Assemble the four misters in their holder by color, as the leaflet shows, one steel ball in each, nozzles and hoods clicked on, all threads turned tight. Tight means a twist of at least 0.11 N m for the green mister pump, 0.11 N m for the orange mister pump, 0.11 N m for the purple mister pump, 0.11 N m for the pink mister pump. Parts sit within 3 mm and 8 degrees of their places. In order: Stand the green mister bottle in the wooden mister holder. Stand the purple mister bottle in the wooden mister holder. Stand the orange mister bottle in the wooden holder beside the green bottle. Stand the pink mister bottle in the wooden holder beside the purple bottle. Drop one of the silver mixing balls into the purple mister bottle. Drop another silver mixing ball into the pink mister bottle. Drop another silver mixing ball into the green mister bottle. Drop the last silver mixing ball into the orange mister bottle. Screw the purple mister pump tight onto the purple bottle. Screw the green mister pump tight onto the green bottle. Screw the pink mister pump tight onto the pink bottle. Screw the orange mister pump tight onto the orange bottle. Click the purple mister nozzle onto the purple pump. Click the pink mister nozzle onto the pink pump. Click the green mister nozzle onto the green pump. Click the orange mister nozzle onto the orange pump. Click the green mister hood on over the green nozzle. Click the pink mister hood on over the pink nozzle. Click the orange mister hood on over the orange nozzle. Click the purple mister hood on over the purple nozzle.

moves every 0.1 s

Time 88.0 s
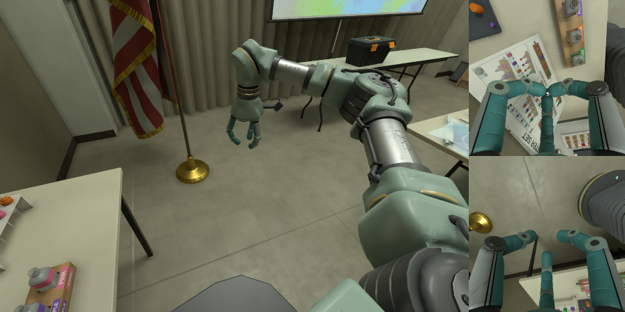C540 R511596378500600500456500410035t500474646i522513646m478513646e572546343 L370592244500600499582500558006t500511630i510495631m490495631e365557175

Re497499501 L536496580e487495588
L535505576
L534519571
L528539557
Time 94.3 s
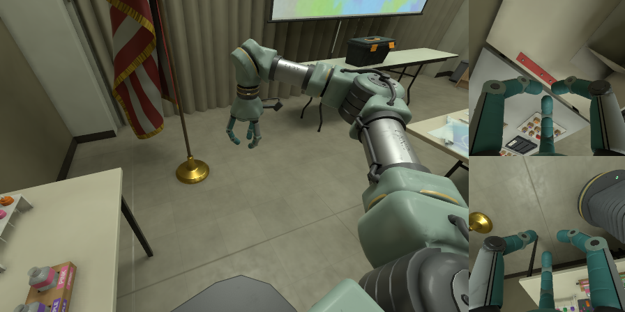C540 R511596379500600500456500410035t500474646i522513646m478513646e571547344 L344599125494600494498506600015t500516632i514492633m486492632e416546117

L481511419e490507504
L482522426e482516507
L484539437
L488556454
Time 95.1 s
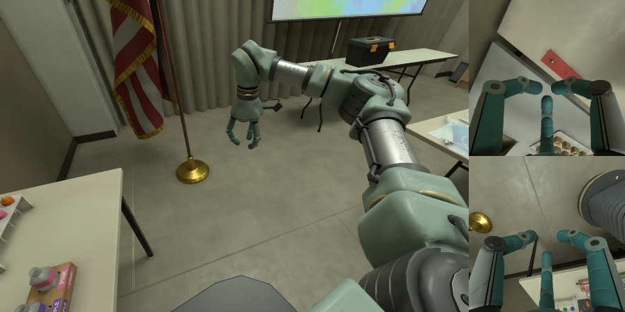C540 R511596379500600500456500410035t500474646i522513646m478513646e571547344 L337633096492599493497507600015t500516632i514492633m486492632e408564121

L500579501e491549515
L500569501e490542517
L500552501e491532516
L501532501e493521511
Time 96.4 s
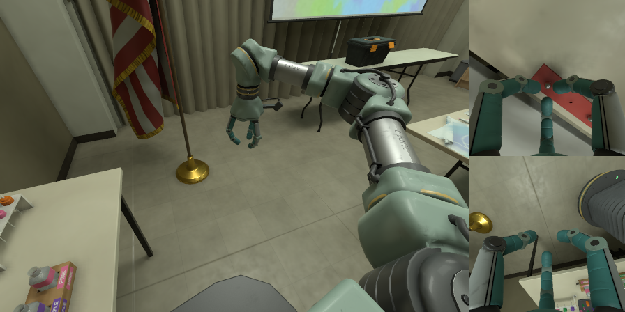C540 R511596379500600500456500410035t500474646i522513646m478513646e571547344 L336662096492599493497507600021t500519633i516491633m484491632e401584129

L501515500
hold
hold
Lt500501501
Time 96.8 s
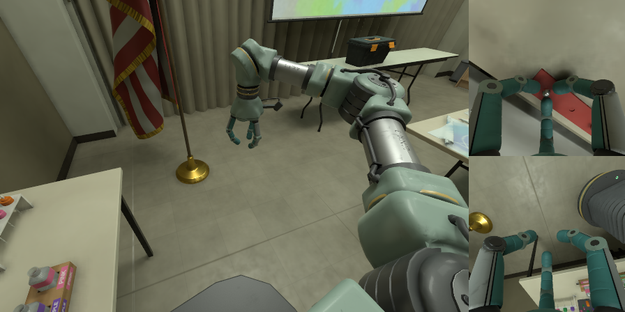C540 R511596379500600500456500410035t500474646i522513646m478513646e571547343 L336666096492599493497507600021t500518631i517490633m484490632e400586131

hold
Lt500502502
Lt500497502i496503500m503502501
hold
Lt500497501i496503500m504503501
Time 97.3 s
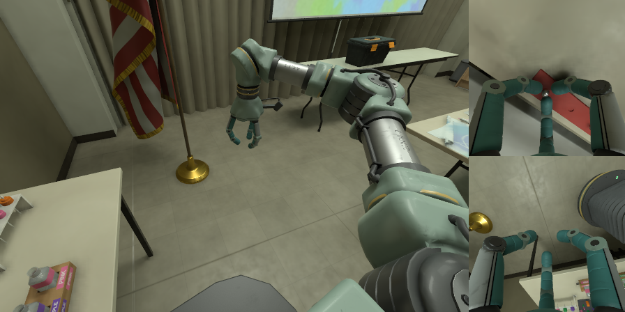C540 R511596379500600500456500410035t500474646i522513646m478513646e571547343 L336665097492599493497507600016t500516632i514493633m486491633e399586131

Lt500496500i496502500m504503500
Lt500501500i499500499m501501499
Lt500492494i487507490m513508490
Lt500484487i477513477m523513478
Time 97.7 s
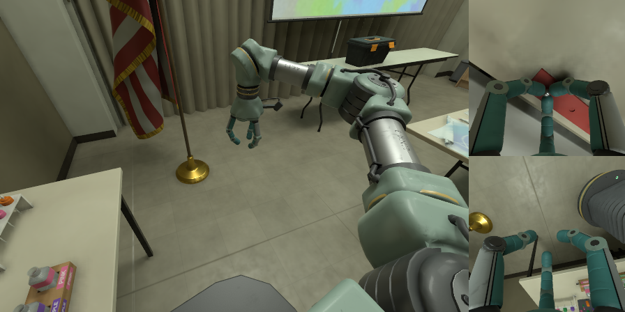C540 R511596379500600500456500410035t500474646i522513646m478513646e571547344 L336666096492599493497507600007t500512630i510495631m489495631e400586132

Lt500481485i475514473m525514473
L501495499t500485489i478511479m521511480
L501489499t500488492i481509484m518509484
L501475499500501501500t500489492i482509485m518509485
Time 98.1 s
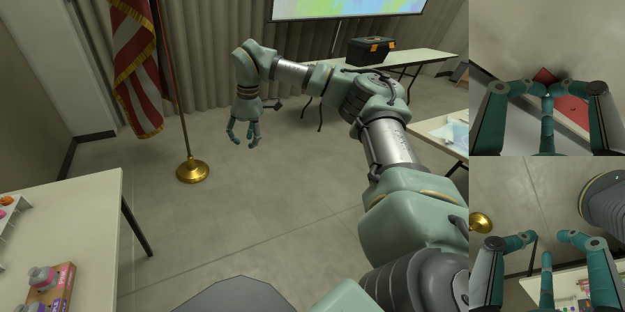C540 R511596379500600500456500410035t500474646i522513646m478513646e571547344 L336665096492599493497507600006t500511630i510495630m490495630e400586131

L501456500500503500500t500492494i485507488m515507488
L502437500500504500500e517463476
L502423500499505500500e516456477
L502416500499505500500
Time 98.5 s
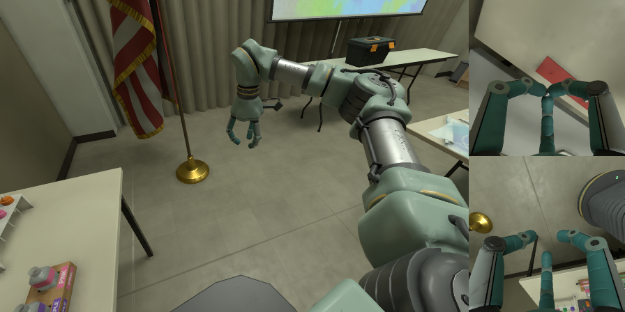C540 R511596379500600500456500410035t500474646i522513646m478513646e571547344 L336646096492599492502508600006t500511630i510495631m490495630e405576124

L501412500499506500500
L501412502500506499500
L502412505500506499500e504447495
L504417516500505499500e507453496
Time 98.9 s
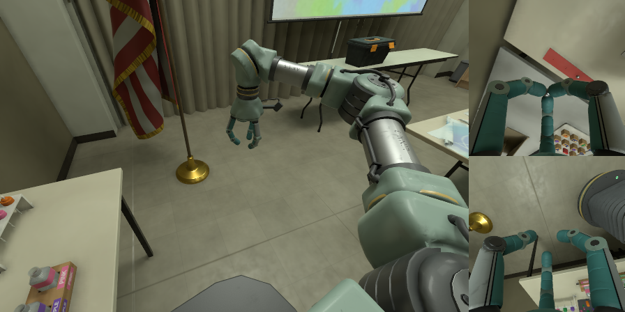C540 R511596379500600500456500410035t500474646i522513646m478513646e571547344 L336618097492599492508508599006t500511630i510495631m490495630e408558120

L508426533500505500500e514459494
L512442552500506500500
L515462569500506499500
L517478578501506498500
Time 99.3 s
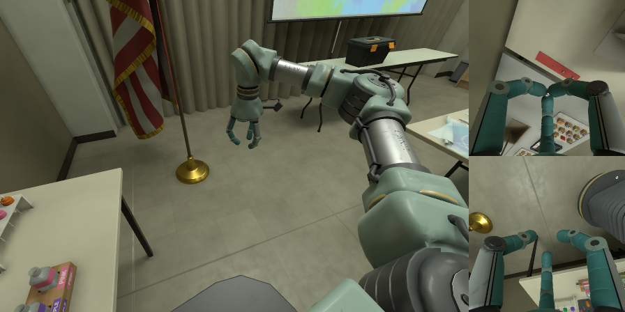C540 R511596379500600500456500410035t500474646i522513646m478513646e571547344 L339600114492599492515509598006t500511630i510495631m490495630e414546118

L518488583503506496500e502495500
L518492584504506495500
L518493585505506495500
L518494585505505495500
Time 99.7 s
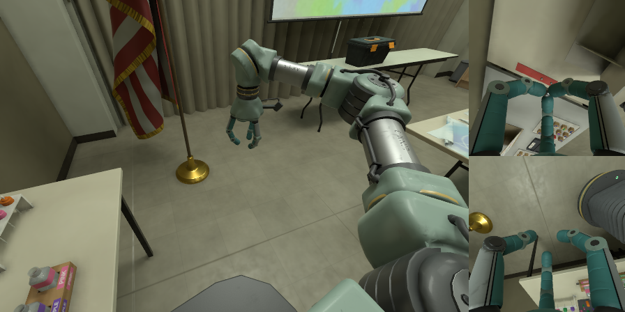C540 R511596379500600500456500410035t500474646i522513646m478513646e571547344 L345597141496600496522505597006t500511630i510495631m490495630e413544118

L519494585505505495500e475505513
L519493585504505496500e471506516
L519493585503506497500e465508521
L518493585502506499500e460510526
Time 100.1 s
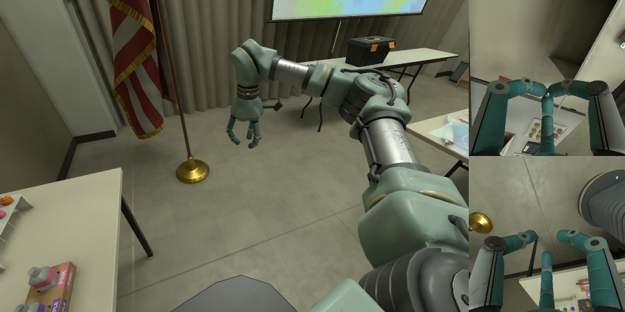C540 R511596379500600500456500410035t500474646i522513646m478513646e571546343 L350595169500600499528501596006t500511630i510495631m490495630e405545123

L518493585501506500500
L518493585501506500500
L518493584500506500500
L519494584500506500500
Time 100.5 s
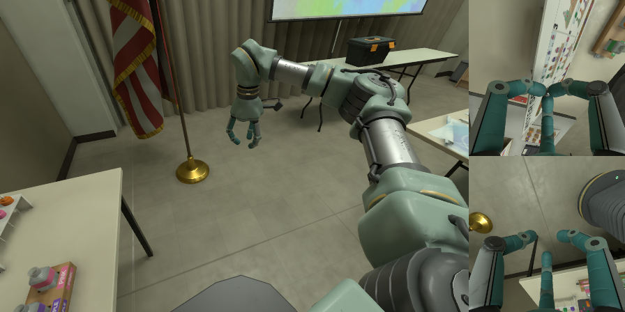C540 R511596379500600500456500410035t500474646i522513646m478513646e571547343 L356593197500600499534501594006t500511630i510495631m490495630e390548134

L519493584501505500500
L519493585501505500500
L519493585501506500500
Re497500501 L519493585501506500500e457522586
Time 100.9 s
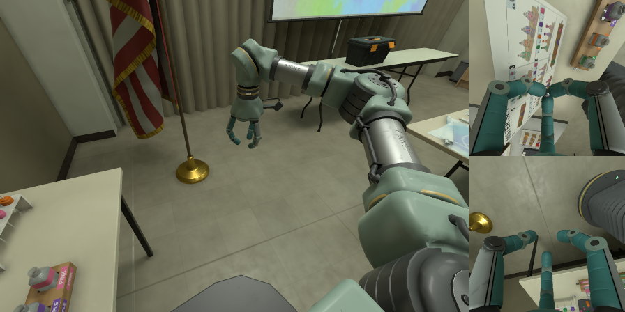C540 R511596378500600500456500410035t500474646i522513646m478513646e571547343 L362592224500600499540501592006t500511630i510495631m490495630e374553155

L519494585501506500500e464515589
Re497499501 L519493585501506500500e473502588
Re497499501 L519493584500506500500e481491587
L519492584500506500500e488486585
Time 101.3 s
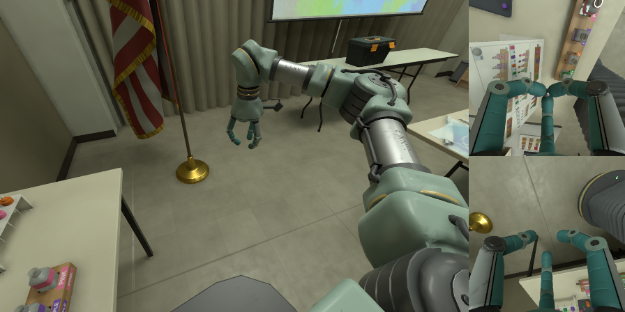C540 R511596378501600500456500410035t500474646i522513646m478513646e572547343 L367590252501600500546500589006t500511630i510495631m490495630e364556182

L518492584500505500500e496482585
L518493584501505500500
L518498584501505501500
L517509578501506501500
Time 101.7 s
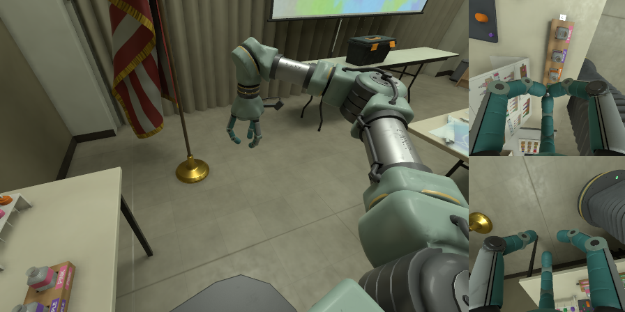C540 R511595378500600500456500410035t500474646i522513646m478513646e572546342 L373588279501600499551500586006t500511630i510495631m490495630e363550209

L515528569501506501500
L512549551501506500500
L507564531501505500500
L503570513501505500500e505548512
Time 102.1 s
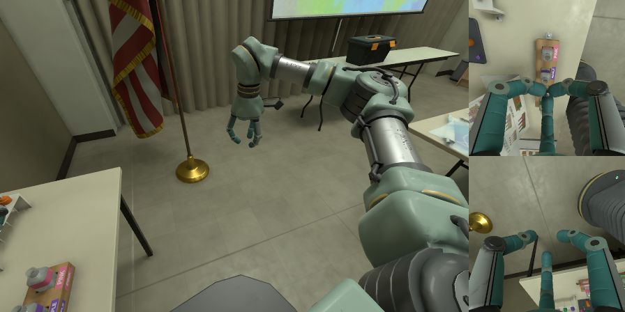C540 R511595378500600500456500410035t500474646i522513646m478513646e572546342 L376603296500600499557500583006t500511630i510495631m490495630e366556227

L501571503501505500500
L500568499501505500500
L500567498501505500500
L500555498
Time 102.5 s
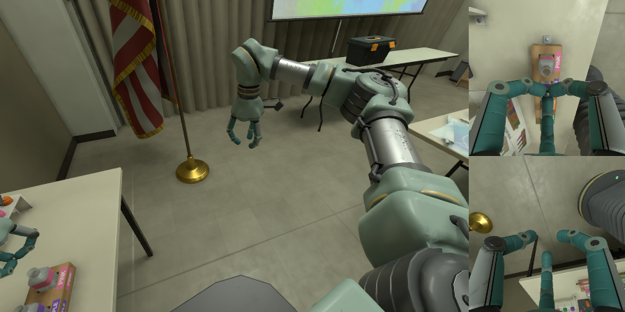C540 R511596378500600500456500410035t500474646i522513646m478513646e572546342 L376626297500600500561500579006t500511630i510495631m490495630e368571227

L501534498500502500500i484506488m515506488
L501514499
hold
hold
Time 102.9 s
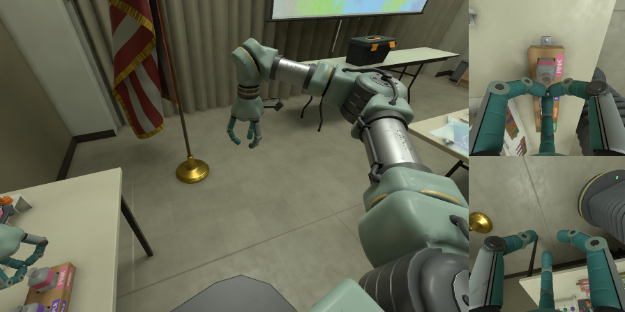C540 R511596378500600500456500410035t500474646i522513646m478513646e572546342 L376633297500600500562500579006t500511630i510495631m489495631e369576226

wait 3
L500499498
hold
hold
L500508498500501500500
L500516499
L500517499
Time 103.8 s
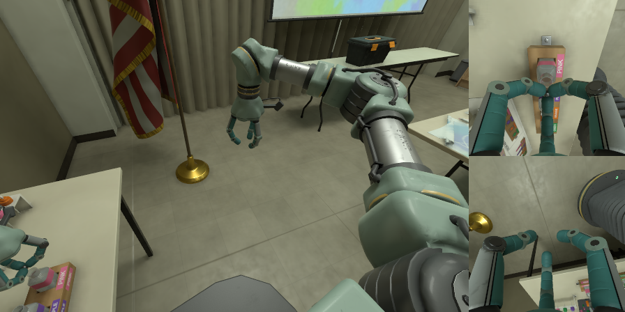C540 R511596378500600500456500410035t500474646i522513646m478513646e572546342 L376635296501600499562500578006t500511630i510495631m489495631e369577226

hold
hold
hold
hold
Lt500496497i492503494m509503494
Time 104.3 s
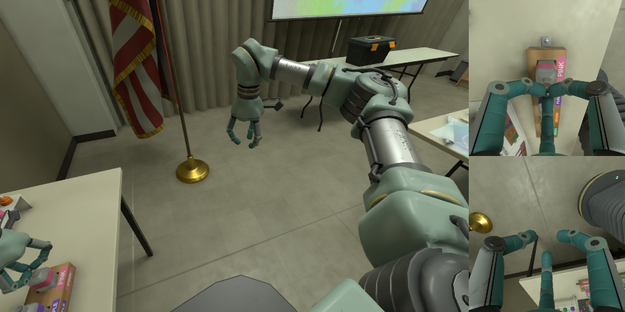C540 R511596378500600500456500410035t500474646i522513646m478513646e572546342 L376638296500600499563500578006t500511630i510495631m489495631e369579226

Lt500501500i499500500m501500500
Lt500502500i501499500m499500500
Li501499500m499499500
hold
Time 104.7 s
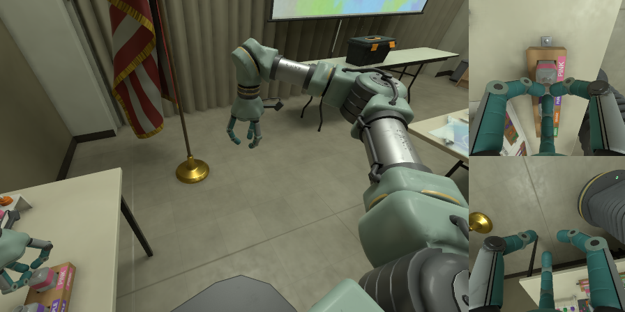C540 R511596378500600500456500410035t500474646i522513646m478513646e572546342 L376638296500600499563500578009t500513630i511494631m489494631e369579226

Lt500501501i502499501m498499501
L500494499t500502502i503498501m498499501
L500485499500501500500t500502502m498498501
L501469497500503500500i502499501
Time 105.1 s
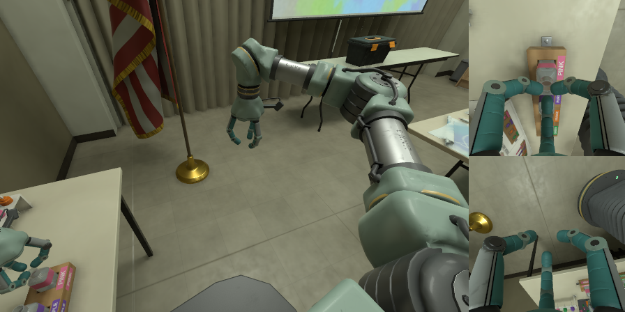C540 R511596378500600500456500410035t500474646i522513646m478513646e572546342 L376635296500600499563500578014t500515632i513492632m487493632e369578226

L502449494500506500500t500501501m499499501
L507437484501508500500e492468493
L515436468500509500500
L522450453500509500500
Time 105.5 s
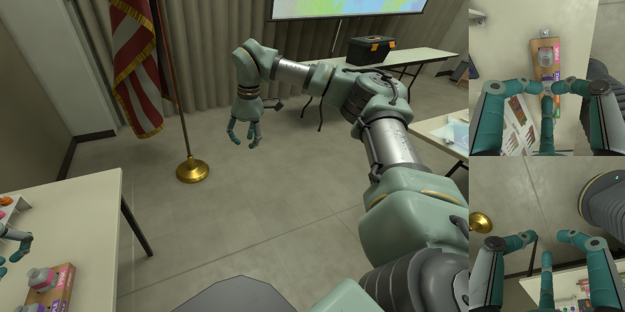C540 R511596378500600500456500410035t500474646i522513646m478513646e572546342 L379617291500600500569500572015t500515633i514492632m486492632e366569223

L526469444500509500500
L526486443500508500500
L525498446499507499500
L521505454499506499500
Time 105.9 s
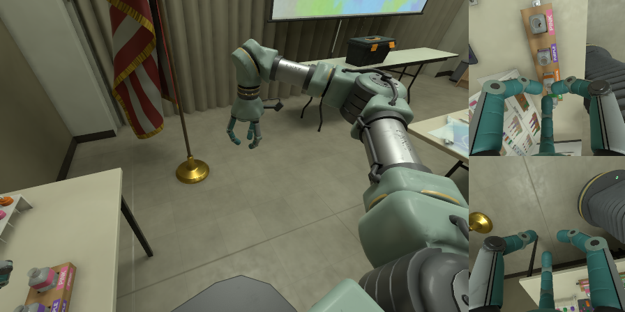C540 R511596378500600500456500410035t500474646i522513646m478513646e572546343 L387612273500600500576500566015t500515633i514492632m486492633e363565210

L516510465
L511509477500503500500
L506506487
hold
